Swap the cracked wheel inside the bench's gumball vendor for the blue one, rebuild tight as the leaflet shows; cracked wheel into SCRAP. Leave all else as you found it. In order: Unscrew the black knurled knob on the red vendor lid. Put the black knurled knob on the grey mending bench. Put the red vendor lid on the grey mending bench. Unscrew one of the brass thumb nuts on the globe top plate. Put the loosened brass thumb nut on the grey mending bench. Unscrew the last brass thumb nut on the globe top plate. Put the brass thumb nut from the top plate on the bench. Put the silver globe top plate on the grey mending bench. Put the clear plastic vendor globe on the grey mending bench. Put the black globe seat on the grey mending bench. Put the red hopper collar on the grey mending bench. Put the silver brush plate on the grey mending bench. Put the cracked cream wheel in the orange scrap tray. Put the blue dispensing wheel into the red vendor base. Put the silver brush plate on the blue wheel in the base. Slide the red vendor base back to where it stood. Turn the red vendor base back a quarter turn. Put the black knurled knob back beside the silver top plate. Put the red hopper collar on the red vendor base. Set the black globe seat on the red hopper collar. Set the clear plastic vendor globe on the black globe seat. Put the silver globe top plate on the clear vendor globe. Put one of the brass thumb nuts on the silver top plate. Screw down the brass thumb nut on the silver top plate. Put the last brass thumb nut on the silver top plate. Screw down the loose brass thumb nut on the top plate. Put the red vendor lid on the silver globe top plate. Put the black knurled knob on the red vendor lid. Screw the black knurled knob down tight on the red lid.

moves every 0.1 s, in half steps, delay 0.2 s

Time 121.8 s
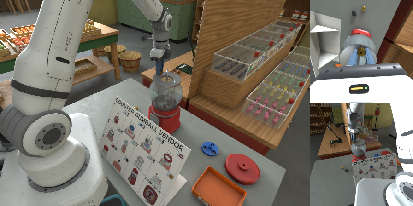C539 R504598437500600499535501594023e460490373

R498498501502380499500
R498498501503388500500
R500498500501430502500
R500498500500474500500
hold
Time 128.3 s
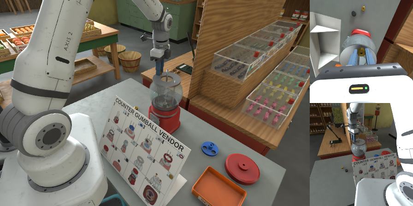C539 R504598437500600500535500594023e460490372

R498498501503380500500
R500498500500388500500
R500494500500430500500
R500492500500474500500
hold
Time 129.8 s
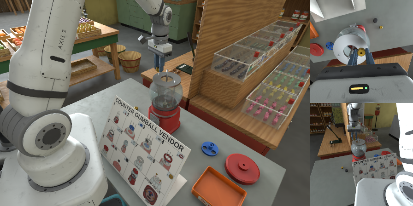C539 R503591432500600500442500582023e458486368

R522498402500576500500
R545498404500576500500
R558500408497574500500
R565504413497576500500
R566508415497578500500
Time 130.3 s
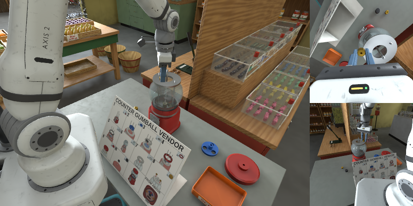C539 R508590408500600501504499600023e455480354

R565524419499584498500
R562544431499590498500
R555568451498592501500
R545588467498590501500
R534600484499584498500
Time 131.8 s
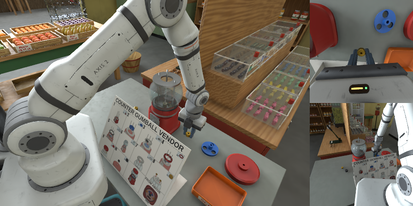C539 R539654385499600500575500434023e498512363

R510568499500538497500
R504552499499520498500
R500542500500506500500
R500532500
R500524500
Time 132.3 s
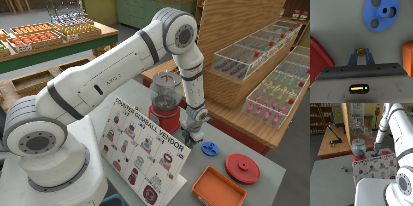C539 R542673386500600499547500412023e508530367

R500512500
hold
hold
R499502498500500500512
hold
hold
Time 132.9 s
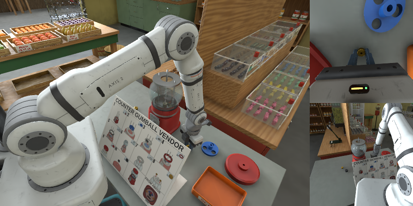C539 R542677386500600500547500412023e509534368

hold
hold
hold
R501486502
R500470503500500500489
R500446506
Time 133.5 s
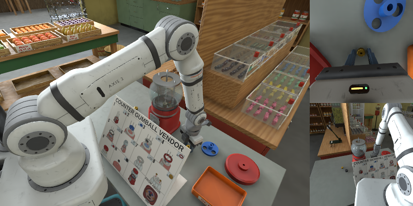C539 R542677385500600500547500412035e510534368

R501426507500498500500
R503408516500496500500
R504400523500494500500
R504398526500492500500
R504400526498492501500
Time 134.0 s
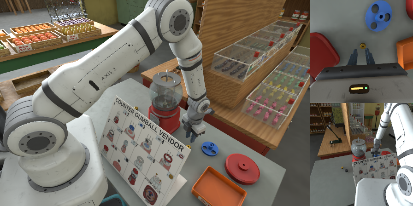C539 R543659388500600500549500413024e504522366

R505398525500494503500
R504398526501494502500
R504398526500494500500
R505398527500494500500
R506400526500494500500
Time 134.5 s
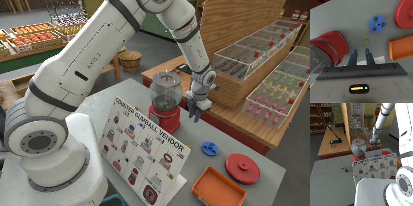C539 R544631395500600500554500416024e492505363

R504400526500492500500
R501400528500492500500
R495400531500492500500
R481406537498492501500
R467414544500492503500
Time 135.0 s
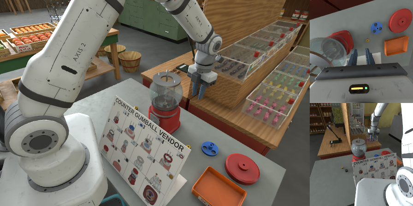C539 R544604402500600500560500420024e481495360

R450430553501492502500
R436446557500492500500
R423464558500492500500
R417478557500492500500
R419490553500494500500
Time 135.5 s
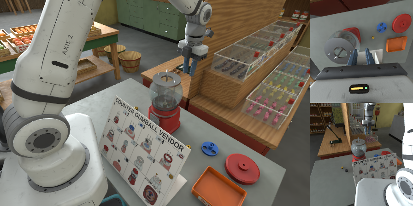C539 R532584416500600500566500425024e470488360

R428498545501494502500
R448500534
R468500522
R487500509
hold
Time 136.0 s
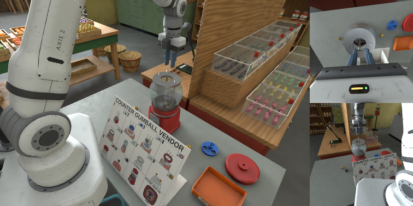C539 R514582428500600500569500428024e460485363

hold
hold
hold
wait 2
R500512500
R499528498500498500500
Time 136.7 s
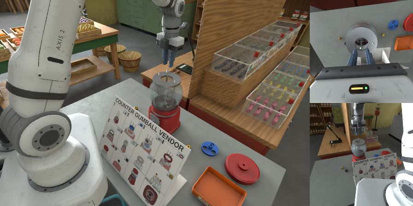C539 R513582428500600500569500428024e460485363

R499552498
R499568498
R500566500
R500550500
R499534498
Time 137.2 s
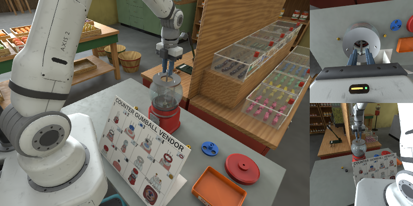C539 R513595428500600500570500428024e462487366

R499524498499500498526
R500514500
R498508501
hold
hold
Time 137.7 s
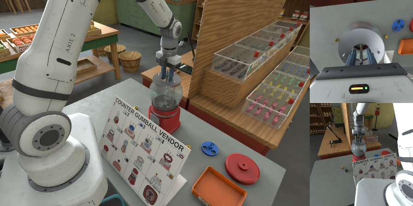C539 R513602428500600499570499429036e465490370

hold
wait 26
R500488500
R500472500
R500442500
R500422500
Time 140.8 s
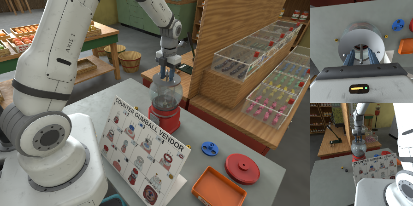C539 R513601428500600499570499429040e465490370

R496420501
R488432502500498500500
R469454503500494500500
R444478505500492500500
R417492508500488500500
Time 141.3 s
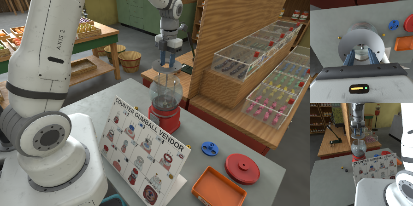C539 R511583428500600500571500429040e459485364

R401496511500484500500
R394502509501482502500
R396512507501482502500
R400528506498482501500
R407546508498480501500
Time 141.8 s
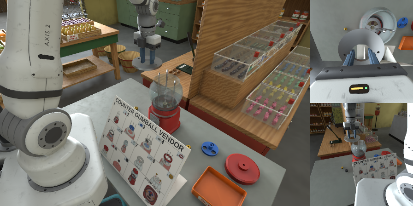C539 R487583431500600500580500439040e448480360

R420564508500480500500
R433578505500482500500
R444588503501482502500
R450594503501482502500
R454596502500484500500
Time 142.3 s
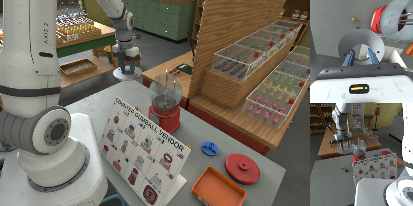C539 R465599433501600500589499454040e442481364

R456594501500484500500
R456594504500482500500
R456594504500482500500
R456594504500484500500
R456594501500484500500
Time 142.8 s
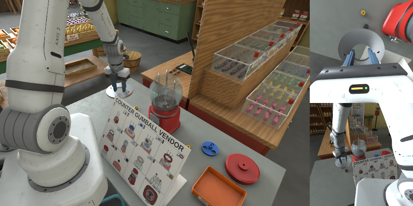C539 R453626434501600500595499470040e441490381

R456594501501484502500
R456594504501484502500
R456594504500482500500
R457592502500482500500
R462588501500486500500
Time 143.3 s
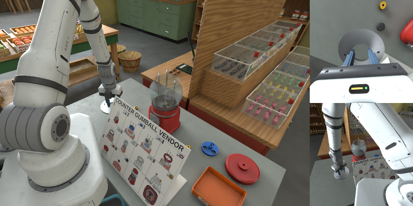C539 R441652435500600500599500485040e437506399

R470580502500490500500
R483562501500494500500
R494544500
R500530497
R502522499
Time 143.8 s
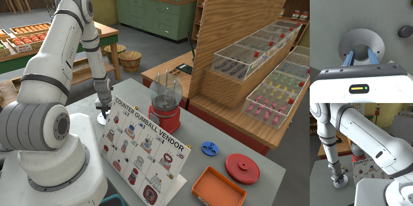C539 R433673436500600500600500495040e432524412

R500510500
hold
hold
hold
hold
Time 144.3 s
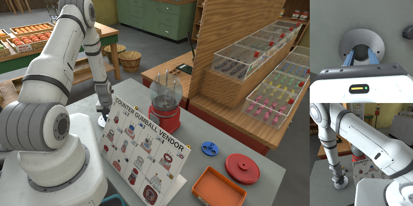C539 R433677436500600500600500495040e432529415

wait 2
R500502500500500500490
R500502500500500500490
R500502500500500500490
R500502500500500500490
R500498500500500500494
R500498500
hold
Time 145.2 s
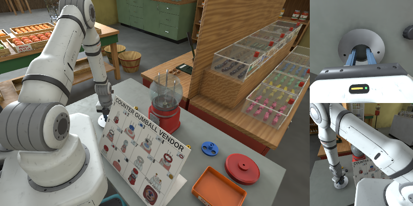C539 R433678436500600500600500495030e432529415

hold
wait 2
R500488500
R501472502500500500540
R508448501501500502540
R517428504500500500540
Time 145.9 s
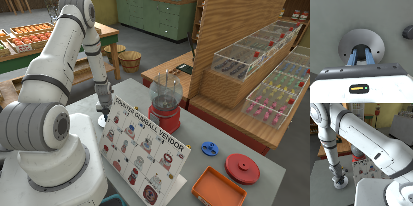C539 R433677436500600499600500495024e432528414

R531414508500498500540
R543410511500498500540
R549408511500500500538
R549408511
R547410512
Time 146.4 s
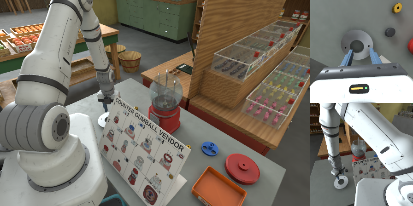C539 R439657437500600500600500496055e436512404

R549410511
R549408511498498501500
R549408514
R549408514
R549410511
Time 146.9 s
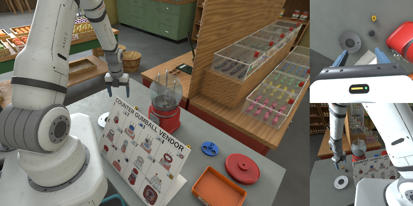C539 R452632440500600500600500496084e442497389

R549410511
R549410511500498500500
R553412510
R559414505
R568422497
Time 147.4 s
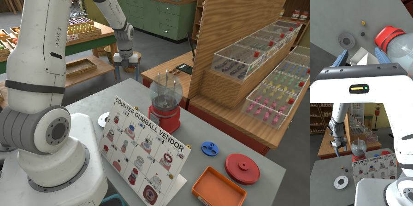C539 R466607443499600500600501497084e445488377

R576432488499498498500
R583444480
R589456472
R594472465
R593482461
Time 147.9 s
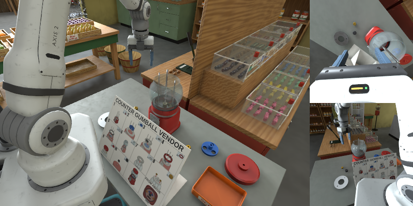C539 R485587441500600500600500498084e449484368

R586492459
R577498464502498499500
R555500472
R534500481
R515500493
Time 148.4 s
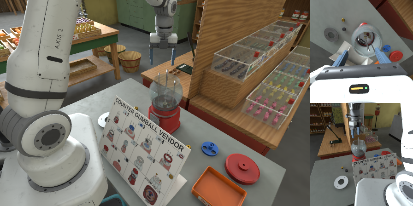C539 R508583430499600500600501499084e458485364

R504500499
hold
hold
hold
hold
hold
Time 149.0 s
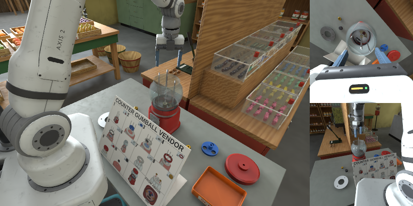C539 R513583428500600500600500499084e460485363

hold
R500510500
R500524497
R502544499
R500560500
R499564498
R499558498
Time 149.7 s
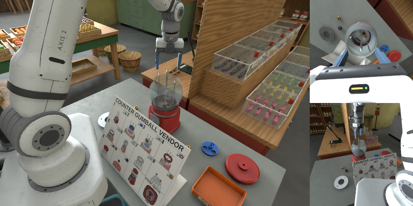C539 R513588428500600500600500499084e461486365

R499548498
R500538500
R500528500
R499518498500500500526
R499512498
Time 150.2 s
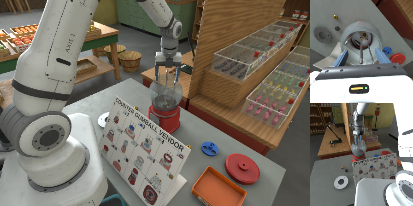C539 R513603428500600500600500499084e465491370

R500508500
hold
hold
hold
hold
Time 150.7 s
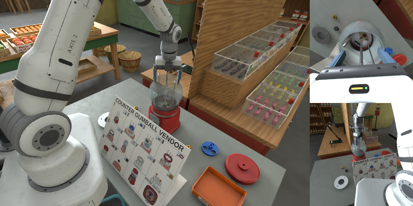C539 R513606428500600500600500499101e466492371

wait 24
R500496500
R500486500
R500470500
R500444500
R500422500
R500410500
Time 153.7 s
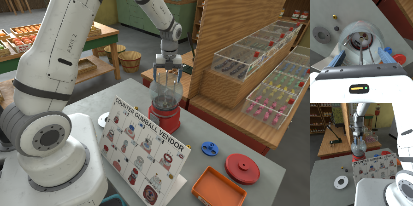C539 R513603428500600500600500499102e465491370

R498406501
R500404503
R501406502
R500406500
R500406500
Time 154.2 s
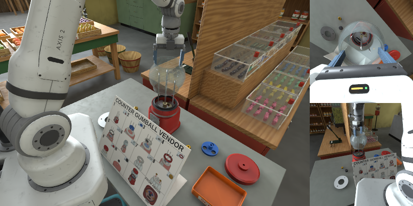C539 R513580428500600500600500499102e459485363

R498410501
R496420501
R480442504
R458466509500498500500
R429484516500496500500
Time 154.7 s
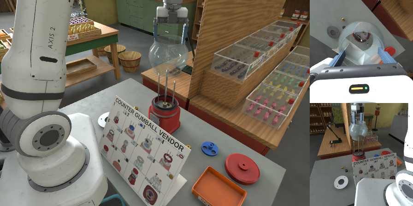C539 R512556428500600500600500499102e455481358

R408496518500494500500
R398502519500494500500
R396504520500494500500
R396514520500494500500
R398526519500494500500
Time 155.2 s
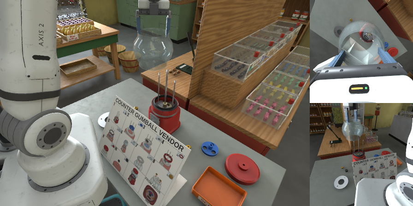C539 R493552432500600500600500502102e446478355

R404540516501494502500
R409552517500494503500
R416560516498494501500
R421568515500494500500
R422572514501494502500
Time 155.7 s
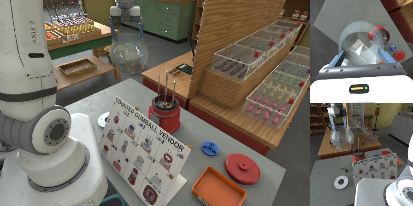C539 R467561437500600500600500508102e438476354

R424572512500494503500
R425572514498494501500
R425572514500494500500
R425572514500494500500
R424572512500494500500
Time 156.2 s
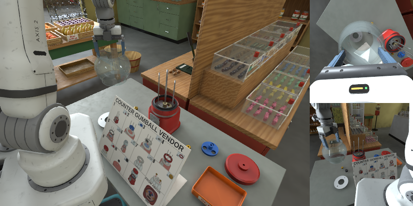C539 R446581442500600499599500514102e433479361

R425572514500494500500
R425572514500494500500
R425572514501494502500
R424572515500494503500
R425572514498494501500
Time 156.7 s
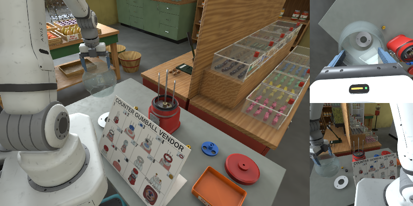C539 R425601446501600500598499519102e426484374

R425572514500494500500
R425572514500492500500
R425570514500494500500
R426570515500494500500
R428570514501494502500
